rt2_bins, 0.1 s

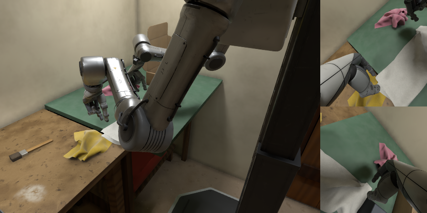R 529 -131 879, -38 -17 -91, 92 1 -39, 17, tips 15 28 134, 17 74 136, 7 47 80, -11 43 71. L 512 166 873, -36 1 -93, -90 28 35, 17, tips 15 -28 134, 16 -74 135, 7 -47 80, -11 -43 71. Base. Camera -27 700 1350, 41 -77 -50, -88 -48 3

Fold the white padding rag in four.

0 126 125 137 134 121 129 214 128 128 128 128 128 128 128 128 128 128 128 128 125 128 134 127 119 120 214 128 128 128 128 128 128 128 128 128 128 128 128 128 128 128
